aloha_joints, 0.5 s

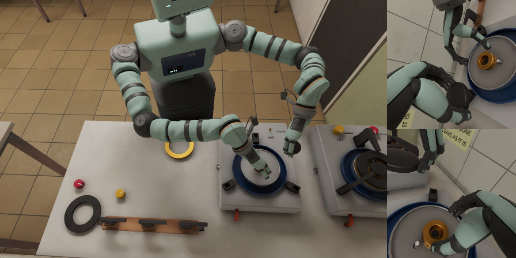R joints 95 19 -53 69 76 -78 87, 633 134 947, -6 39 -92, 98 17 1, 58, tips 12 4 104, 18 74 105, 4 75 105. L joints 80 66 -37 95 104 -89 15, 625 234 1011, 23 19 -96, -65 76 0, 45, tips 13 -9 105, 18 -66 105, 4 -67 105. Torso joints 156. Base. Camera 851 -149 1673, -50 12 -85, 29 96 -4
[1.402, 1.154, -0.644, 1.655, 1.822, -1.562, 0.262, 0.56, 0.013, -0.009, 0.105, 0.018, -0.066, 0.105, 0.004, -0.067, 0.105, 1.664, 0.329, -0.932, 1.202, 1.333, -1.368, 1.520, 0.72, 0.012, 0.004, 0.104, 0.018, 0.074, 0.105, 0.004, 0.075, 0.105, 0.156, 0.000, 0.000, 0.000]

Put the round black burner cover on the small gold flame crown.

[1.404, 0.999, -0.744, 1.696, 1.647, -1.518, 0.417, 0.38, 0.014, -0.026, 0.103, 0.018, -0.055, 0.103, 0.004, -0.061, 0.104, 1.642, 0.449, -0.850, 1.138, 1.438, -1.354, 1.301, 0.72, 0.012, 0.004, 0.105, 0.018, 0.074, 0.105, 0.004, 0.075, 0.105, 0.155, 0.000, 0.000, 0.000]
